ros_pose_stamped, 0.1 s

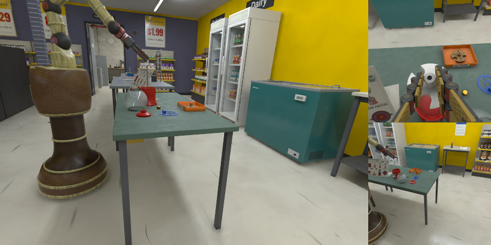R 601 -269 1090, 74 -7 -66, -9 -100 0, 23. Base. Camera 297 -1725 1050, 38 87 -29, 92 -39 4
pose: {position: {x: 0.6006, y: -0.2688, z: 1.0905}, orientation: {x: 0.911, y: -0.042, z: 0.410, w: 0.018}}
gripper: {position: 0.0226}
base: {forward: 0.0000, left: 0.0000, turn_left: 0.000}

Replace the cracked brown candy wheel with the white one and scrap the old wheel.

pose: {position: {x: 0.6006, y: -0.2691, z: 1.0816}, orientation: {x: 0.910, y: -0.043, z: 0.413, w: 0.016}}
gripper: {position: 0.0122}
base: {forward: 0.0001, left: 0.0000, turn_left: 0.000}
